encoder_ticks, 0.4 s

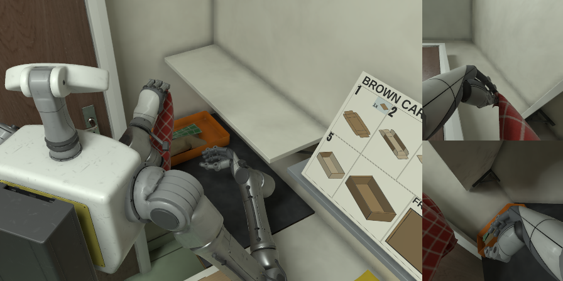R joints 2 36 -11 121 88 -43 36, 521 -137 152, -14 97 -21, 99 14 0, 33, tips 15 26 134, 25 75 135, 7 75 135, -11 76 131. L joints 32 7 -59 124 -72 -79 48, 518 -4 405, 96 14 -23, -25 9 -96, 0, tips 18 -49 135, 26 -63 135, 6 -55 137, -11 -58 131. Torso joints 737. Base. Camera -462 -523 1108, 72 27 -64, 34 -94 -1
2073,2455,1920,3426,3046,1554,2463,33,15,26,134,25,75,135,7,75,135,-11,76,131,2413,2130,1378,3462,1231,1147,2592,0,18,-49,135,26,-63,135,6,-55,137,-11,-58,131,737,0,0,2048

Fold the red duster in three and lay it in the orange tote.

2073,2456,1921,3426,3046,1554,2463,33,15,26,134,25,76,135,6,75,135,-11,76,131,2406,2116,1378,3483,1242,1120,2532,0,19,-56,132,25,-58,133,6,-49,134,-11,-59,132,737,0,0,2048
